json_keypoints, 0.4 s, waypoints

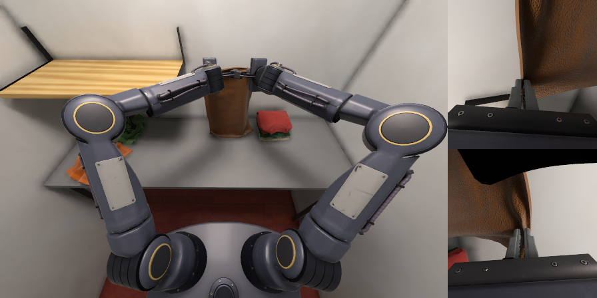R 707 -111 1162, 93 17 -32, 33 0 94, 5. L 710 64 1162, 94 13 -33, -33 0 -94, 4. Base. Head 0 52. Camera 49 -1 1468, 61 0 -79, 0 -100 0
{"right": {"points": [595.3, -131.0, 1200.5, 702.9, -110.8, 1149.7, 711.2, -110.9, 1173.7]}, "left": {"points": [597.4, 48.8, 1201.2, 705.9, 64.3, 1150.9, 713.7, 64.2, 1173.1]}, "base": [0.0, 0.0, 0.000], "head": [0.000, 0.908]}

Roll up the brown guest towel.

{"right": {"points": [631.0, -133.0, 1250.3, 739.5, -112.7, 1201.3, 747.7, -112.8, 1226.9]}, "left": {"points": [633.5, 47.5, 1251.6, 742.5, 63.1, 1202.3, 750.6, 63.1, 1226.9]}, "base": [0.0, -0.1, 0.000], "head": [0.002, 0.906]}
